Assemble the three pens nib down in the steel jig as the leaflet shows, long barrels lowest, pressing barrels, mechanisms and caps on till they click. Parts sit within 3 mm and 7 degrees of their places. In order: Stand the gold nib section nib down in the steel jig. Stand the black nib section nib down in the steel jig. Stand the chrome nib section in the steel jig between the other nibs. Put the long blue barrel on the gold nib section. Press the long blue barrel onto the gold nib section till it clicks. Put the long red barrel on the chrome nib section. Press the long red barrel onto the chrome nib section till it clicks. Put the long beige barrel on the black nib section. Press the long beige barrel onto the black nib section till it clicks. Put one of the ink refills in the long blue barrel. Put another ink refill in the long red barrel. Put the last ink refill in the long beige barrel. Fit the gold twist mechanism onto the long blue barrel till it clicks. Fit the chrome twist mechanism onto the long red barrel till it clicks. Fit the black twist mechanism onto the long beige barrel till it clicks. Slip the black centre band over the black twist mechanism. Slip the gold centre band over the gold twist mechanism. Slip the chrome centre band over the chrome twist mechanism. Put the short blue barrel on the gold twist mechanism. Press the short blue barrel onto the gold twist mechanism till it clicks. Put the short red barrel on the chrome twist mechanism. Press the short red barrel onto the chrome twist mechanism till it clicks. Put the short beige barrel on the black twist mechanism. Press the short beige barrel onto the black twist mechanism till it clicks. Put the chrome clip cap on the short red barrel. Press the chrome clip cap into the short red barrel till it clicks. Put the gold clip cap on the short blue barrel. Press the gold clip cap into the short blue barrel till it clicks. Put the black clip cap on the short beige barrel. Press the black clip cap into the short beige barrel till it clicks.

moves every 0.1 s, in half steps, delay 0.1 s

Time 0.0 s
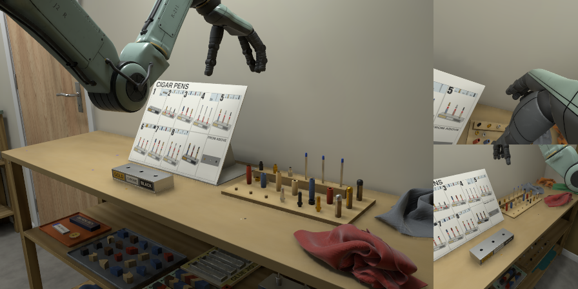C515 R509523529500600500590500544115t519487648i527625649m505626650r484626645e450524459

hold
Rm500498500
Ri497500500m500477498r500488501
Ri495500500m501448482r500451492
Ri493500499m502436455r502430465
Rm502454450r503441438
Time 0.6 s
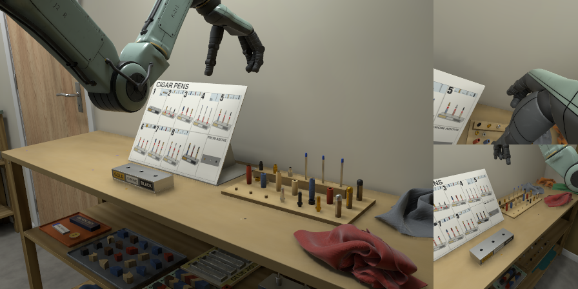C515 R509523529500600500590500544091t519487648i522623649m506572630r483575635e450524459

Rm502481465r504473445
hold
Rm500498492r500500491
Ri500501500m500499494
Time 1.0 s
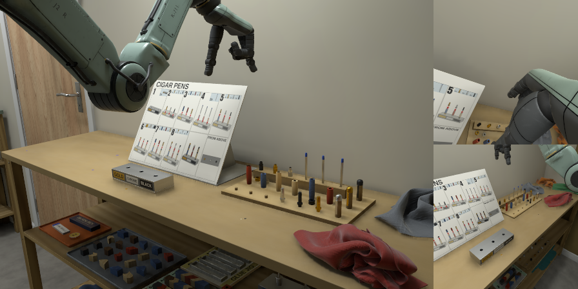C515 R509523529500600500590500544080t520487647i520621650m508553594r487548580e450524459

R504510499500498500500t500503501i500497500m500500496
R513526496500494500500t500507501i500494500
R525548494501488499500t500510501i500491500
R537568492501482499500t500511500i500490500
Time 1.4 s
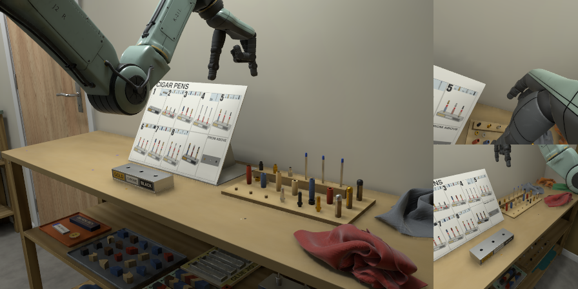C515 R512529528500600500588500548070t520494649i520614650m508552590r487548580e450527455

R544584490501480499500t500510500i500490500
R547592490503478497500t500510500i500490500
R548594489503478497500t500510500i500490500
R547594487503478497500t500511500i500489500
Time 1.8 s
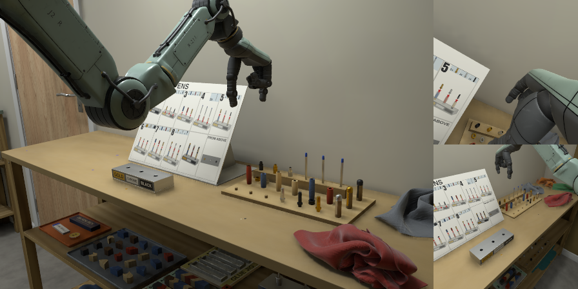C515 R522548526501600500578499562050t520507649i520601650m508552590r487548580e451532446

R548594489504476499500t500511500i500489500
R548594489504478499500t500510500i500489500
R545590489503480497500t500510500i500489500
R542586489503480497500t499510500i500489500
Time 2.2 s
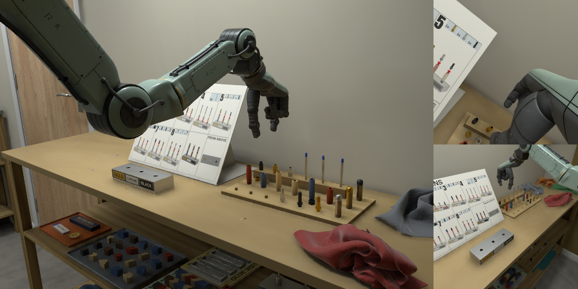C515 R533569524502600502567498575030t520520649i520587650m508552590r487548580e454533440

R531570492503484497500t500510500i501490500
R518548496503492497500t500510500i500495500
R507526499t500503500
Rt500503499i500494499m500500499r500500499
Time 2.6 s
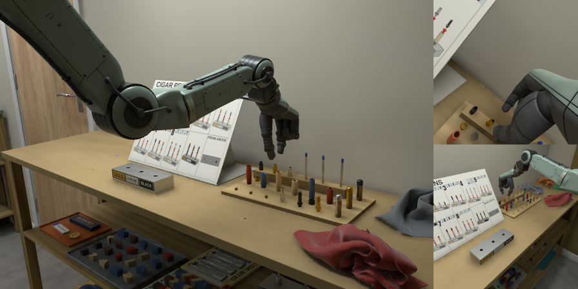C515 R537581523503600503561496579015t519531649i520578650m508552590r487548580e456533439

R500502500t500501500i500498500m499500500r500500501
Rt500504500m500500501r500500501
Rt500504500m500500501
R499506501500498500500t500502499i500498499m501500500r500500499
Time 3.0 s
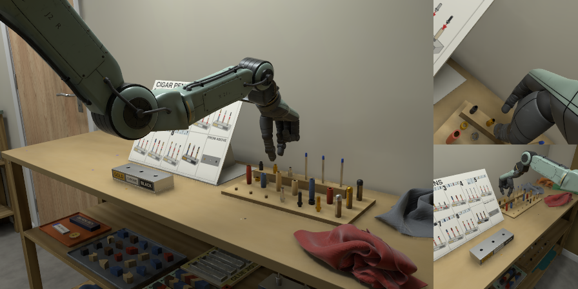C515 R538581523503600504561496579011t520534649i521576650m508552590r487548580e456533439

R496518504t500502500i500501500
R496528504i500501500
R497532503
R499530501m499500500r500500501
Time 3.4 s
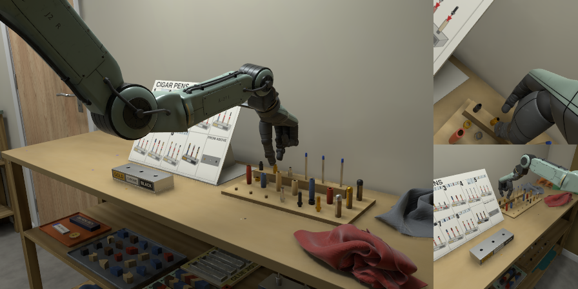C515 R537586524503600503560496580010t520536649i521577650m508552590r487548579e456533439

R499526499
R499518499
hold
hold
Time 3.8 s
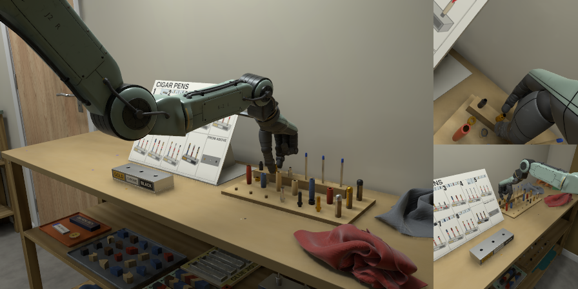C515 R537590524503600503560496580009t520536649i521577650m508552590r487548580e456533439

hold
Rt500504500i500497500
Ri500496500
Rt499505500i500496500
R499500501t500504500i501495500
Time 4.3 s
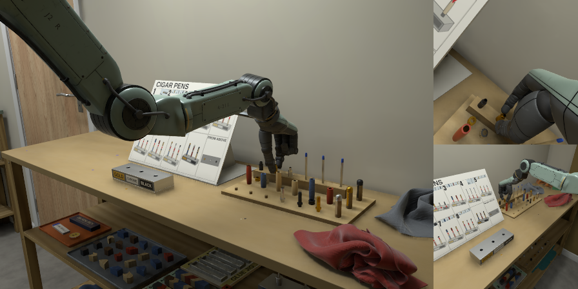C515 R537590524503600503560496580004t520540649i521573650m508552590r487548580e456533439

Rt500504500i501496500
R500500500t500502499i500497499m500500499r500500499
Rt501506498i501494498m500500497r500500497
Rt501510497i501491497m501500496r500500496
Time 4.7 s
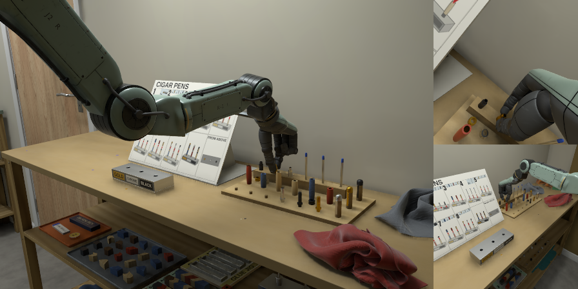C515 R537590524503600503560496580000t520542648i522570650m508553589r487548579e456533439

R500490500m500500496r500500496
R500472500m500500496r500500496
R499460499m500500496r500500497
R497454500m500500496r500500497
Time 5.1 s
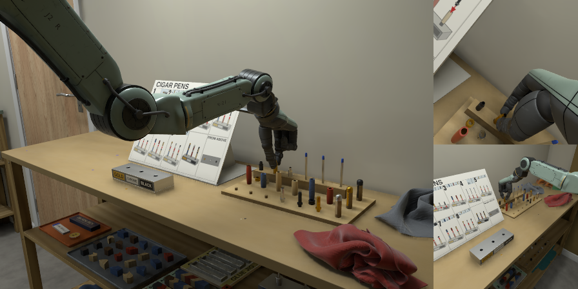C515 R536584524503600504560495580000t519543648i522569650m508553583r487548573e456534438

R486452500m500500496r500501497
R469452500
R445460498m500500497r500501497
R428470498m500500497r500501497
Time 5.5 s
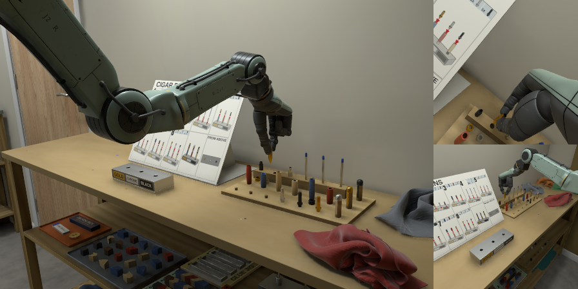C515 R530575524503600504560495580000t519543648i522569650m508553579r487549570e452536437

R412482500
R402492498m500501498r500501498
R395498500
R393502503
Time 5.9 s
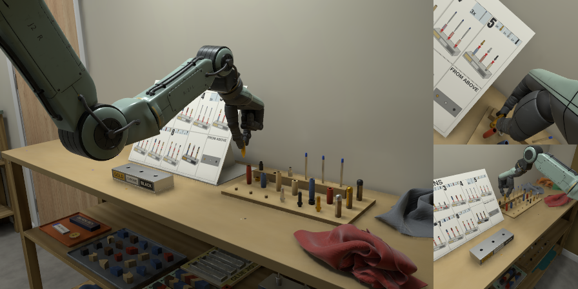C515 R506572523504600504560495580000t519543648i522569650m508554576r487551567e439543432

R393502505
R391504510
R391504515
R392502520
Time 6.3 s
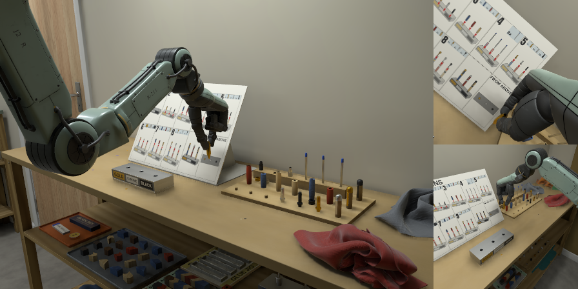C515 R485572525503600504560495580000t519544648i522569650m508554576r487551567e427547427

R394502524
R395502528
R398502534
R401502539
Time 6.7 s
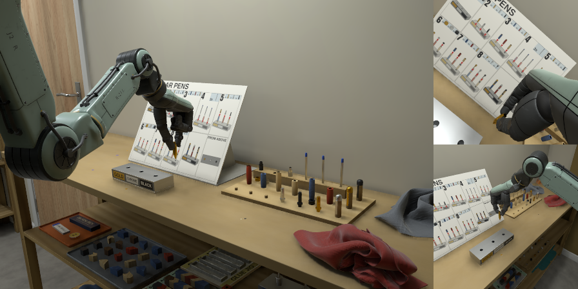C515 R459573533503600503560495580000t519543648i522569650m508554576r487551567e420548426

R401502542
R401502545
R405502544
R411502541
